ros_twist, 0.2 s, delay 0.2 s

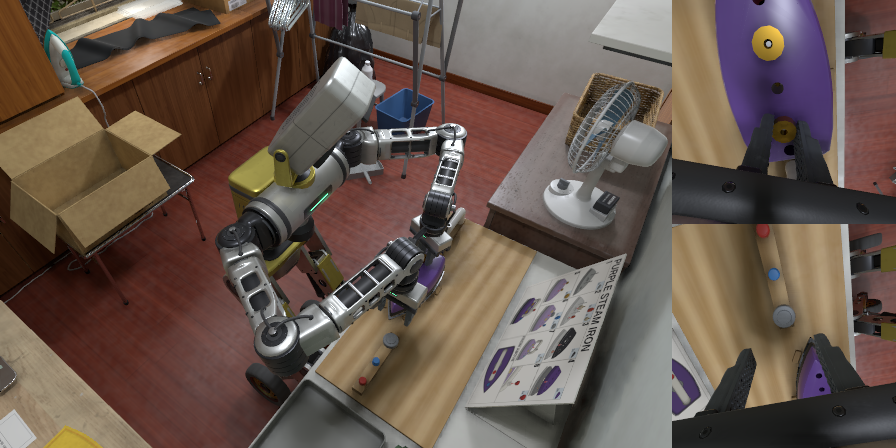R 402 -105 170, 0 0 -100, -100 2 0, 60. L 368 139 96, 0 0 -100, -92 39 0, 22. Base. Camera 602 -630 1065, -39 56 -74, 82 57 0

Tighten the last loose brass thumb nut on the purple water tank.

right_twist: {linear: {x: 0.000, y: 0.000, z: 0.000}, angular: {x: 0.00, y: 0.00, z: 0.00}}
right_gripper: {position: 0.060}
left_twist: {linear: {x: -0.002, y: 0.001, z: 0.000}, angular: {x: 0.00, y: 0.00, z: -2.26}}
left_gripper: {position: 0.015}
cmd_vel: {linear: {x: 0.000, y: 0.000}, angular: {z: 0.00}}
